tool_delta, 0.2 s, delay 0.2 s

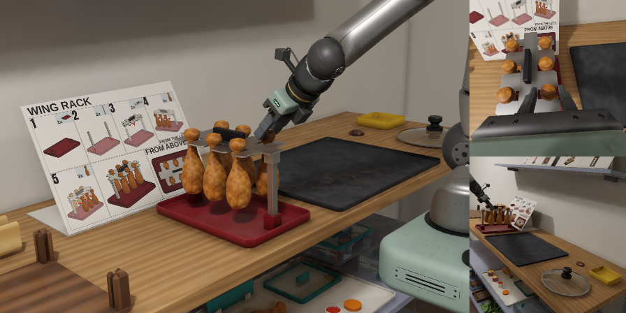R 64 309 1225, -48 73 48, 70 -1 72, 43. Camera 514, -1 29 96, 100 3 0

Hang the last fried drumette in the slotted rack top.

R531531457500492500500
